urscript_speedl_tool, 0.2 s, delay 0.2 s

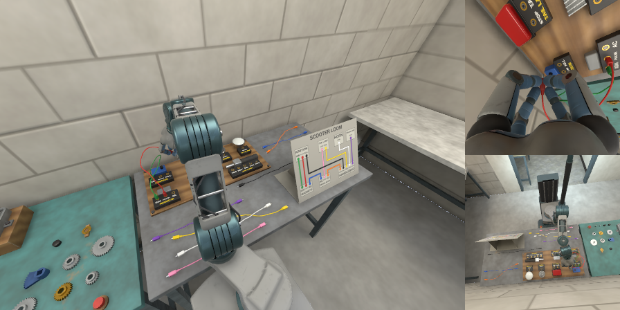R -282 531 612, -32 91 25, -76 -9 -65, 15, tips 0 -15 156, 15 0 156, 0 19 158, -19 0 158. Base. Head -28 42. Camera 1554, 0 67 74, 100 0 0

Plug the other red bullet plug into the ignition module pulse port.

speedl(in_tool([0.085, 0.115, 0.177, -0.51, -0.06, 0.31]), a=5)
rq_move(255)
set_thumb([0.000, 0.000, 0.000])
set_index([0.000, 0.000, 0.000])
set_middle([0.000, 0.000, 0.000])
set_ring([0.000, 0.000, 0.000])
set_base([0.000, 0.000, 0.00])
set_head([0.00, 0.00])
